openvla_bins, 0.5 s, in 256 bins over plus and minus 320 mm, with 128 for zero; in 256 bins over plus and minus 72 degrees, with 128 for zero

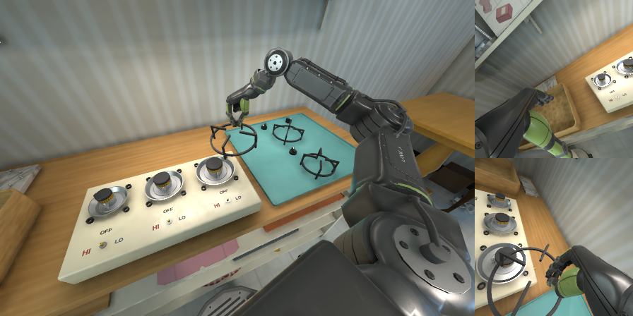R -2 -125 563, -6 78 63, -93 -28 26, 0, tips 14 39 124, 23 53 125, 6 53 124, -10 43 55, -22 42 51. L -478 84 18, 0 73 68, 52 58 -62, 96, tips 15 12 123, 21 -106 124, 4 -106 125, -13 -107 122, -28 -104 102. Base. Head -32 43. Camera 1363, 0 -73 -68

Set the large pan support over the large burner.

105 160 124 124 127 131 1 128 128 128 128 128 128 128 128 128 128 128 128 128 128 128 128 128 128 128 128 128 255 128 128 128 128 128 128 128 128 128 128 128 128 128 128 128 128 128 128 128 128
